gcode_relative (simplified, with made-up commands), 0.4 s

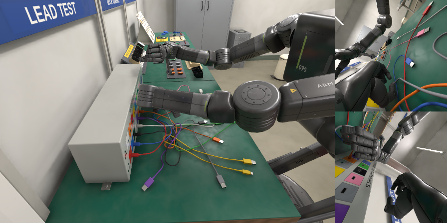R 658 -192 207, 90 44 2, -43 87 23, 10, tips 17 29 107, 17 65 108, 6 44 74, -10 40 66, -21 40 60. L 590 -138 15, 21 -45 -87, 53 80 -29, 5, tips 18 -33 106, 18 -62 108, 6 -44 74, -10 -40 66, -22 -39 60. Base. Camera 569 512 431, -2 -83 -56, -100 4 -2

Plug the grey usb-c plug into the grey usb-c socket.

T1 G91 G1 X0.0 Y0.0 Z0.0 A0.0 B0.0 C0.0 S10.5
T2 G91 G1 X-3.1 Y-1.5 Z-5.4 A-2.0 B1.6 C0.1 S6.1
